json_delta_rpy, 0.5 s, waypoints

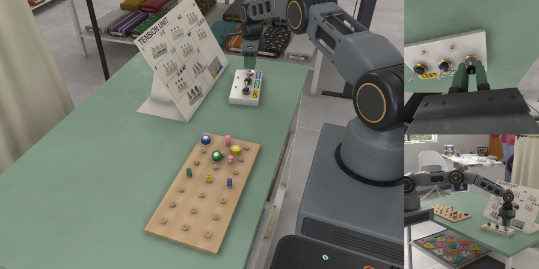R 484 -466 73, 1 0 -100, 21 -98 0, 18. Base. Camera 153 664 701, 33 -70 -63, -92 -40 -4

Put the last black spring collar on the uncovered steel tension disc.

{"arm": {"position": {"x": -0.3, "y": -0.1, "z": -22.5}, "rotation": {"roll": 0.0, "pitch": -0.1, "yaw": 0.0}, "grip": 0.35}, "base": {"forward": 0.1, "left": 0.0, "turn_left": 0.0}}
